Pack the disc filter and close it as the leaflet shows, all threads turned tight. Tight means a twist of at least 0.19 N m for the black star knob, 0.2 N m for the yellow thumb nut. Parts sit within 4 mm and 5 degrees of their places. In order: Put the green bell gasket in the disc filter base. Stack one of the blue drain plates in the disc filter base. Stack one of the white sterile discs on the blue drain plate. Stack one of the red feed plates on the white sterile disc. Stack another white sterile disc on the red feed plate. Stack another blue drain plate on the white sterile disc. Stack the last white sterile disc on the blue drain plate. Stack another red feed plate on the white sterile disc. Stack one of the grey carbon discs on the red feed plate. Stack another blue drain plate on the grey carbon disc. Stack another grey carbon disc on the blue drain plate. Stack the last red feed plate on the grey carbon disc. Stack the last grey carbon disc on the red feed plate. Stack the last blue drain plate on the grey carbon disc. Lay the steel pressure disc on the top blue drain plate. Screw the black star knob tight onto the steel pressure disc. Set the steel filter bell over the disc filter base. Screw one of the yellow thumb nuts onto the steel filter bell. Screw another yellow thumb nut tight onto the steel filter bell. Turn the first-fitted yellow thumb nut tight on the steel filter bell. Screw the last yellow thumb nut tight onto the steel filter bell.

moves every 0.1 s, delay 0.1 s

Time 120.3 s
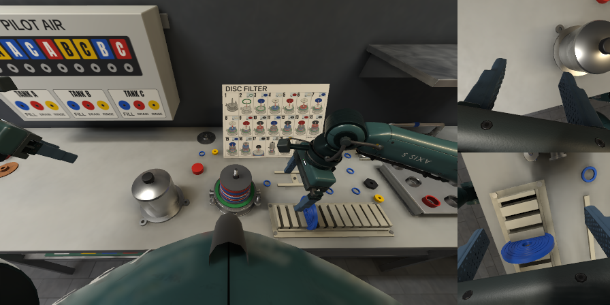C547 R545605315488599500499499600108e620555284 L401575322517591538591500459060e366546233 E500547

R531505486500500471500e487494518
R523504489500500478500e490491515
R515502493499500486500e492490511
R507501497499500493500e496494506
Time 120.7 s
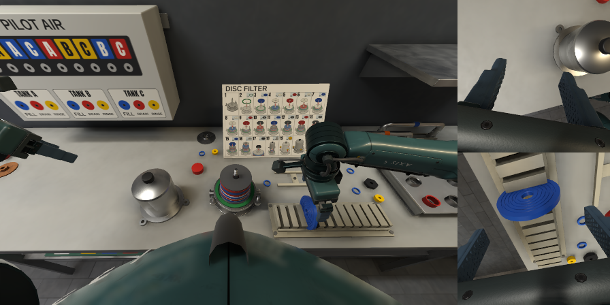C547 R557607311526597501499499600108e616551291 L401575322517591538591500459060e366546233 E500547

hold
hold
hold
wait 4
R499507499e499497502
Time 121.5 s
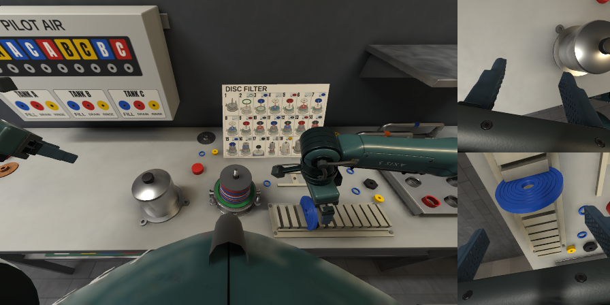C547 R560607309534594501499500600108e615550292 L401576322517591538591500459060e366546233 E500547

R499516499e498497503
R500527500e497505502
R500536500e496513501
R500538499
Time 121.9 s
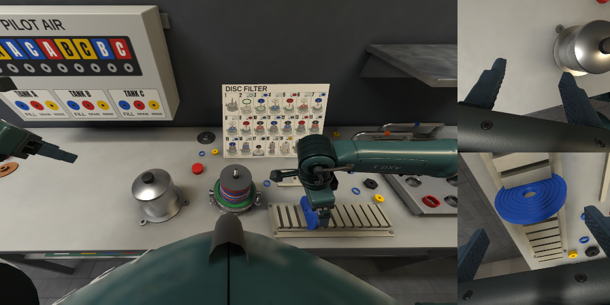C547 R560614309534594501499500600108e614550293 L401575322517591538591500459060e366546233 E500547

R500532499
R500523500
R500513500500499500460
R499505500500499500460
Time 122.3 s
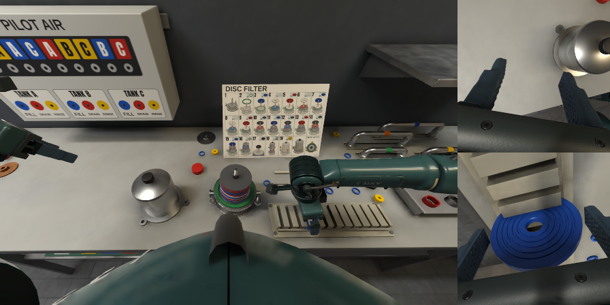C547 R560627309534594500499500600108e612556293 L401575322517591538591500459060e366546233 E500547

R499502500500500500460
R500500500500500500460
R500500500500500500490
R500500500500500500490
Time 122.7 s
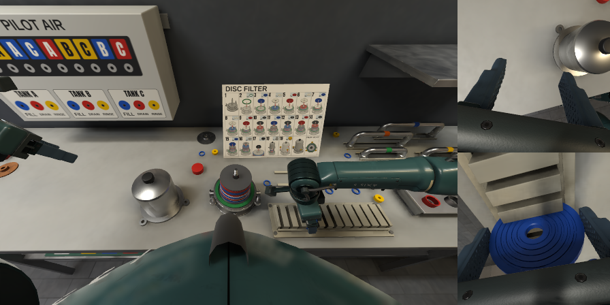C547 R560629309535594501498500600097e612557294 L401575322517591538591500459060e366546233 E500547

R500500500500500500490
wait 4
R500492500
R500482500
R500465500
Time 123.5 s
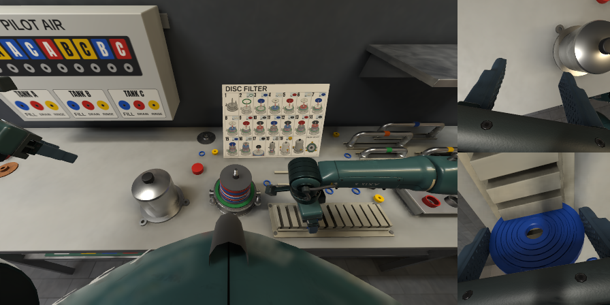C547 R560626309535594500498500600097e612556294 L401575322517591538591500459060e366546233 E500547

R499452500500501501500
R496448501500501503500
R492451503500500506500
R482462507500499514500
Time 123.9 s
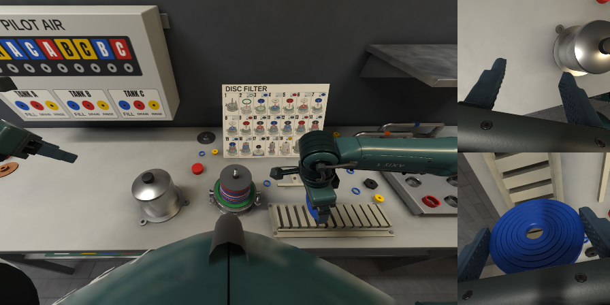C547 R558607309531595501499500600097e614549293 L401575322517591538591500459060e366546233 E500547

R473473510500500521500
R467482513500500526500
R464486514500500528500
R463489514500500529500e507502490
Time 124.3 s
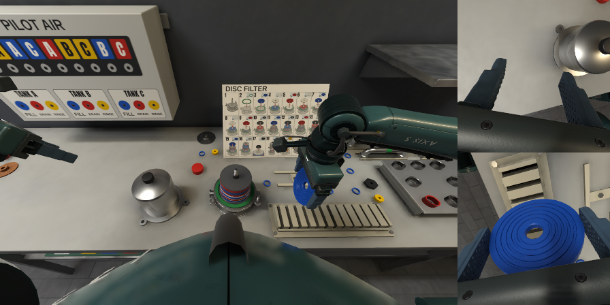C547 R549597313506600500498500600097e617545290 L401575322517591538591500459060e366546233 E500547

R463490514500500530500
R463492514500500530500
R464494514500500530500
R464497514501500529500
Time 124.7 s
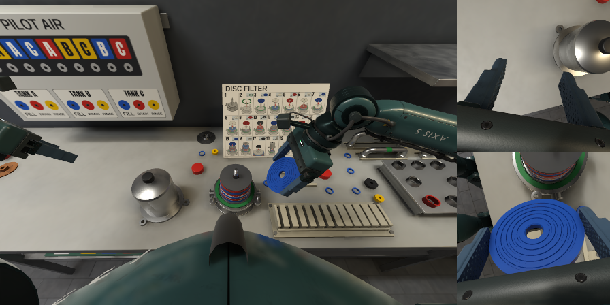C547 R531592319458591499498500600097e620547286 L401575322517591538591500459060e366546233 E500547

R464500514501500529500
R463504514500500530500
R464506513500500530500
R465508512500499528500
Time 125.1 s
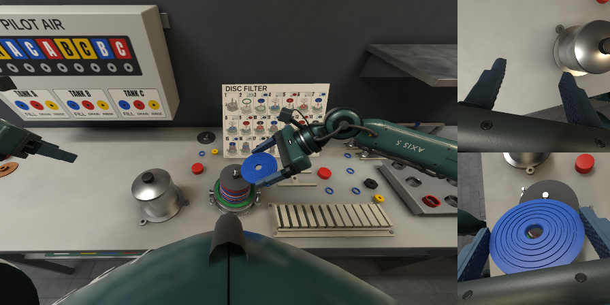C547 R515592325424565499498500600097e620556284 L401575322517591538591500459060e366546233 E500547

R469510511500499525500
R476509509500500519500
R486506505500501512500
R493502502501501506500
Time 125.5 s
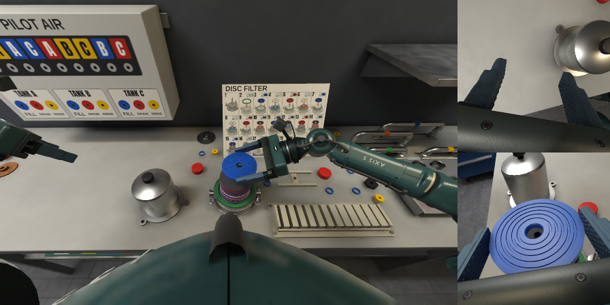C547 R504594329407537498498500600097e614570284 L401575322517591538591500459060e366546233 E500547

hold
hold
hold
hold
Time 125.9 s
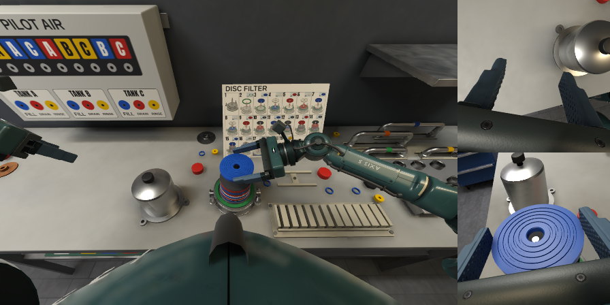C547 R502595330406534499499499600097e613573283 L401575322517591538591500459060e366546233 E500547

R499505499
R499511499
R499519499
R499524500
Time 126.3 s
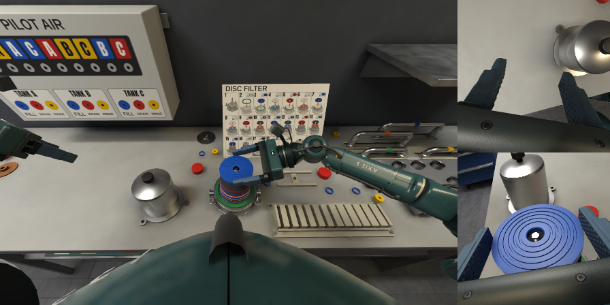C547 R502598329406534499499499600097e613574283 L401575322517591538591500459060e366546233 E500547

R500522500
R500515500500500500511
R500507500
R500503500
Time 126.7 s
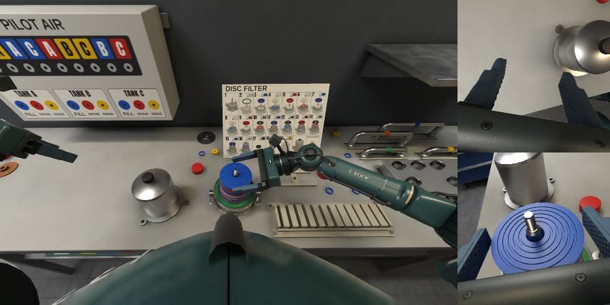C547 R502606329406534499499499600107e611578281 L401575322517591538591500459060e366546233 E500547

hold
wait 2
R506494500
R513486500
R519474500
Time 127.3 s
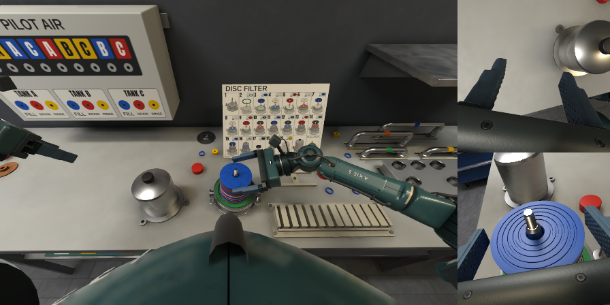C547 R503605329406534499499499600108e611578281 L401575322517591538591500459060e366546233 E500547

R520465500e516477496
R515462500
R506468499
R501481500
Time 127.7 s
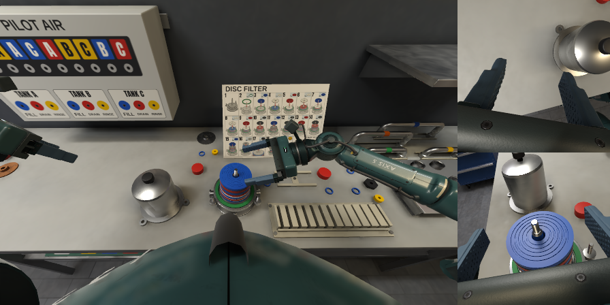C547 R510593330406534499499499600108e618570279 L401575322517591538591500459060e366546233 E500547

hold
hold
R500500500
B500500499
B499500492
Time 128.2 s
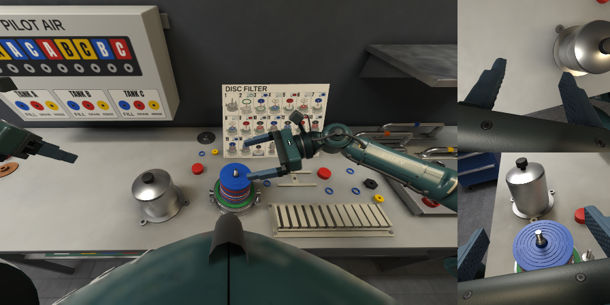C547 R511588329406534499499499600108e618568279 L401576322517591538591500459060e366546233 E500547

B498500478
B497500461
B496500447
B495500437
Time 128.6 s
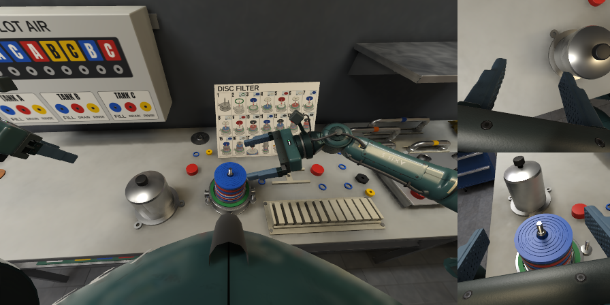C547 R511588329406534499499499600108e618568279 L401576322518591538591500459060e367546233 E500547

B495501431
B494501429
B494500430
B495500437
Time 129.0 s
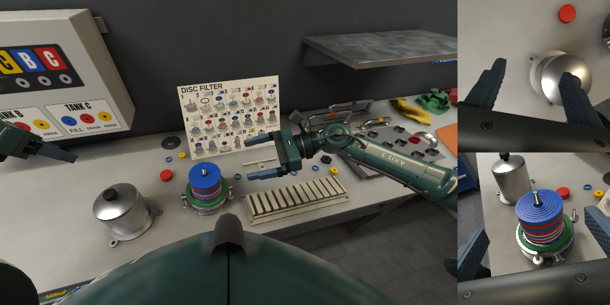C547 R511588329406534499499499600108e618568279 L401576322517591538591500459060e366546233 E500547

B496500448
B497500461
B498500476
hold
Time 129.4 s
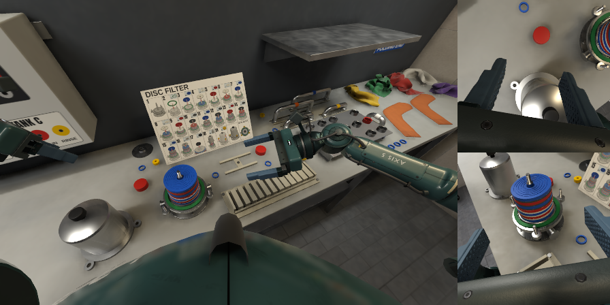C547 R511588329406534499499499600108e618568279 L401576322517591538591500459060e366546233 E500547

hold
hold
hold
hold
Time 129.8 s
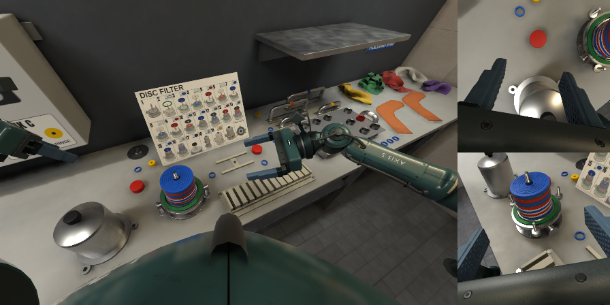C547 R511588329406534499499499600108e618568279 L401576322517591538591500459060e367546233 E500547

R508499500499503498460 L500504506500498500495
R518497499497507496460 L499510514500495500500
R535495498495513492460 L498519527500491500500
R549494498493517489462 L496527538499487500500
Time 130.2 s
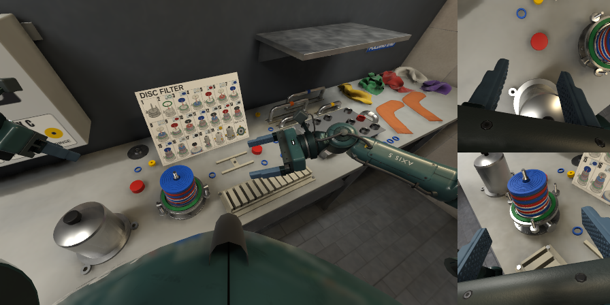C547 R513587329407536501502501600102e621565277 L401577323517591539592500461055e366544235 E500547

R558492497491520487500 L496532546499484500500
R561491497490522486500 L497534549500483500500
R562491496491523485500 L496535549500483501500
R563491495491523485500 L496535550500483501500e515492554
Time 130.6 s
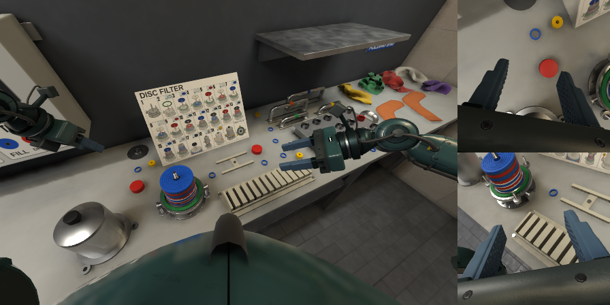C547 R537584328419555522533510594062e632549260 L399590342508591540598499483055e367534252 E500547

R564492495490522486500 L497534550500483500500e519499553
R565491495490523486500 L497535550500483500500e524503554
R565491495490523486500 L496534549500484500500e528506552
R565491494490523485500 L497535546500484500500e532509549
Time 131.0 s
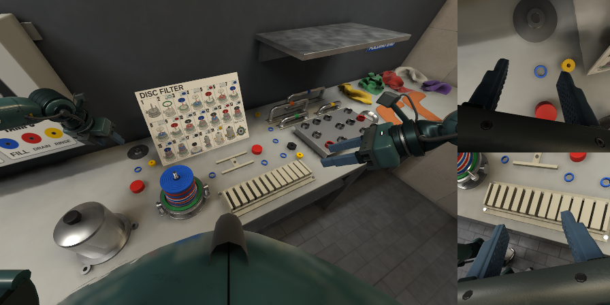C547 R565580327444574537564511576060e636537243 L397605363497592539600500507055e375532275 E500547

R562491494491521486500 L497536539500487500500
R557491494492520487500 L497536531500491500500
R544493495493515490500 L497535522501494500500
R526497496496509494500 L498531514
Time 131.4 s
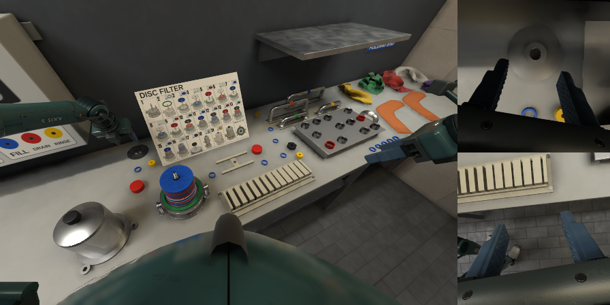C547 R591576324473588540586503551060e635531233 L395620380491592537597500525055e388538293 E500547

R512499498498504497500 L498524508
L499515504
L499507502
hold
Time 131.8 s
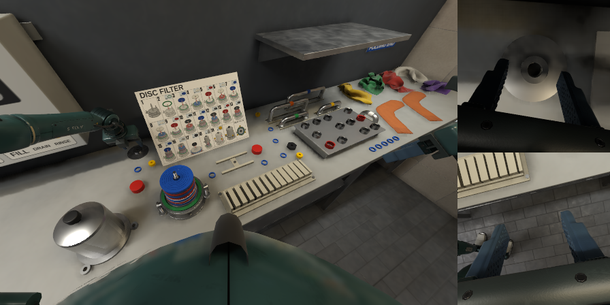C547 R598575324482591538590500543060e635530232 L394631384490592538596500528055e393546298 E500547

hold
R500500500
L500497499
L502482495
L504468490
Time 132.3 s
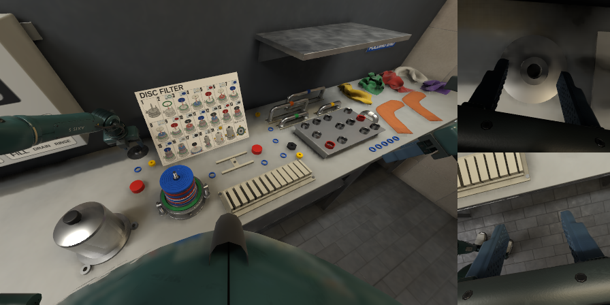C547 R598575324482591538590500544060e635530232 L394631384490592538596500528055e393546298 E500547

L505474490
L504492493
L502513500
L499525505
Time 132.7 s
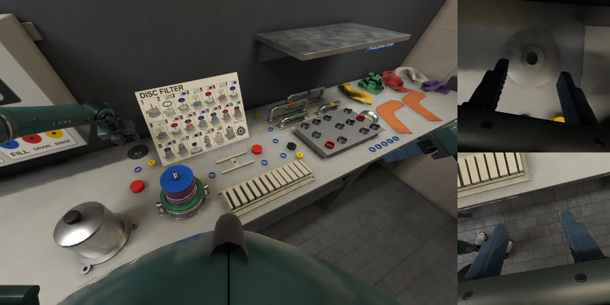C547 R598575324482591538590500544060e635530232 L396622381490592538596499528055e388539294 E500547

L499524506
L499515504
L500507502
hold
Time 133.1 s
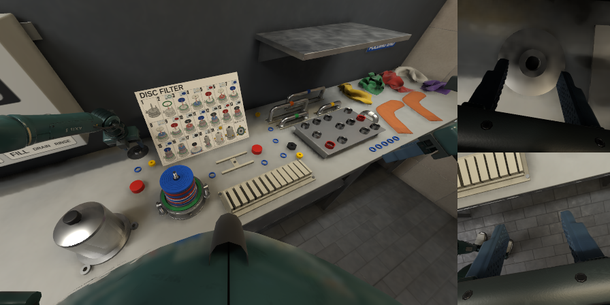C547 R598575324482591538590500544060e635530232 L396630383490592538596500528055e392545297 E500547

hold
L501481496
L501466493
L501473494
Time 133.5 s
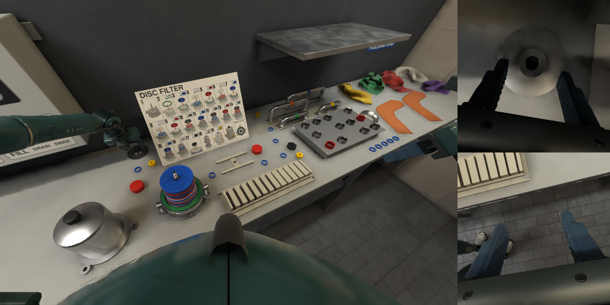C547 R598575324482591538590500544060e635530232 L396628382489592538596500528055e391543296 E500547

L501494497
L500514503
L499525507e512511511
L499523506e512511511
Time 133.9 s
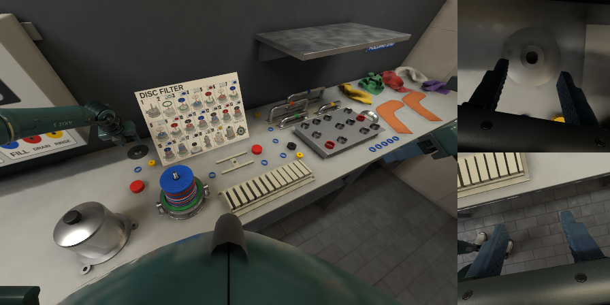C547 R598575324482591538590500544060e635530232 L396624381489592538596500528055e389541294 E500547

L499515504e507509505
L499507501
hold
hold
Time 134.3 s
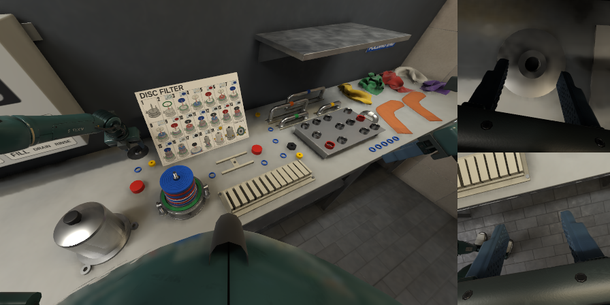C547 R598576324482591538590500544060e635530232 L396631383490592538596500528055e392545297 E500547

L501481496
L502466493
L501474494
L500494497
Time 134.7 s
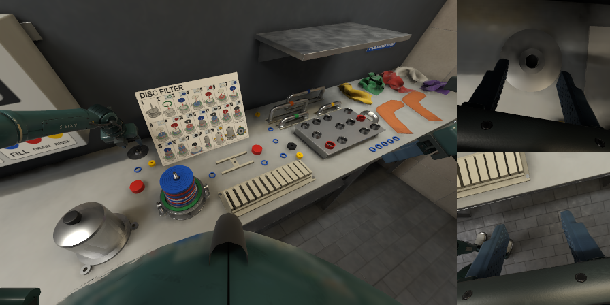C547 R598576324482591538590500544060e635530232 L396624381489592538596499528055e389541295 E500547

L499514502
L499525506
L500523506
L499514504
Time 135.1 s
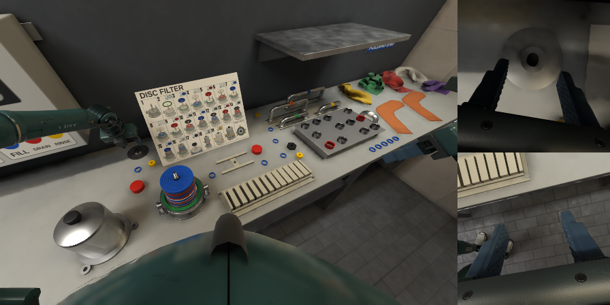C547 R598576324482591538590500544060e635530232 L396627382490592538596500528055e390543296 E500547

R500500500 L499506502
hold
L500500500
hold
L500497499
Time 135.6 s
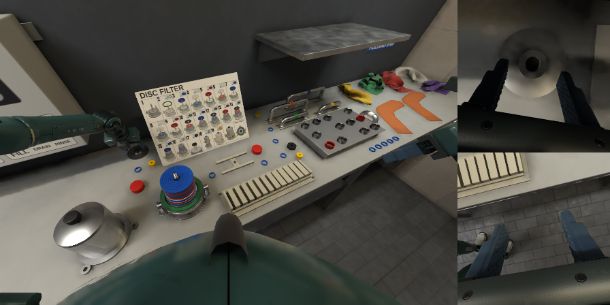C547 R598576324482591538590500544060e635530232 L396631383490592538596500528055e392545297 E500547

L501481496
L501468493
L502475494
L501494497
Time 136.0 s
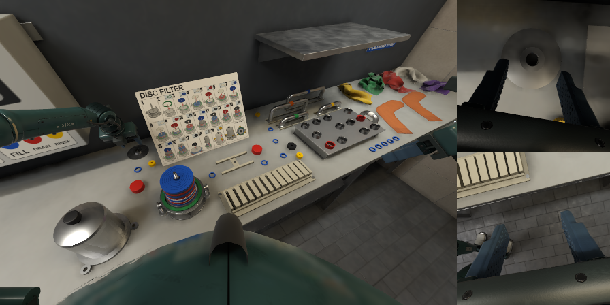C547 R598576324482591538590500544060e635530232 L396622381489592538596499528055e389541295 E500547

L500514503
L499525506
L499523506
L499515504
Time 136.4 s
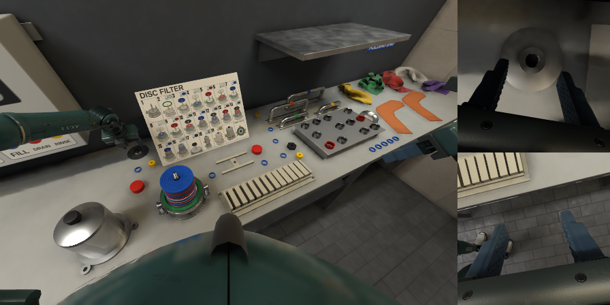C547 R598576324482591538590500544060e635530232 L396629382490592538596500528055e390543295 E500547

hold
L500502500
hold
hold
L497508506
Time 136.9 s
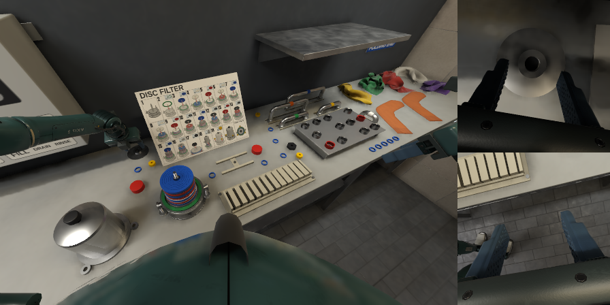C547 R598576324482591538590500544060e635530232 L396631383490592538596499528055e392546297 E500547

L496516511500500500496
L498518509
L499513503500500500460
L500507500500500500460
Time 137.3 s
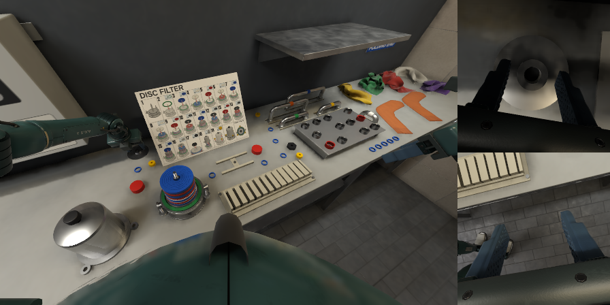C547 R598576324482591538590500544060e635530232 L395636386490592538596500528051e396550299 E500547

L500502500500500500460
L500500501500500500464
hold
hold
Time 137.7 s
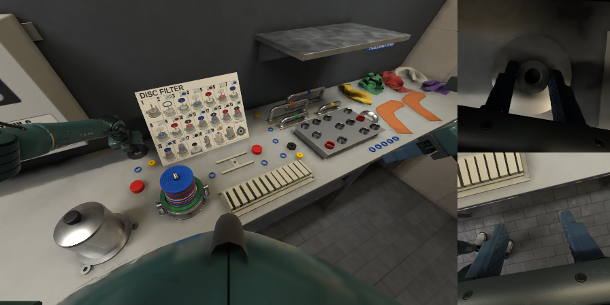C547 R598576324482591538590500544060e635530232 L395638386490592537596500528035e397552300 E500547

hold
L501492500
L501482499
L503468495e487474494
L505460488
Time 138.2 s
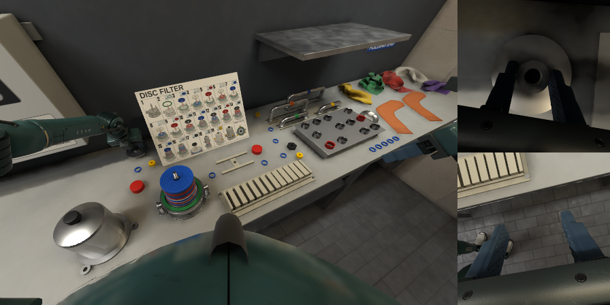C547 R598576324482591538590500544060e635530232 L395633385490592537596500528035e396549299 E500547

L510456478
L514456470
L516457465
L517458464
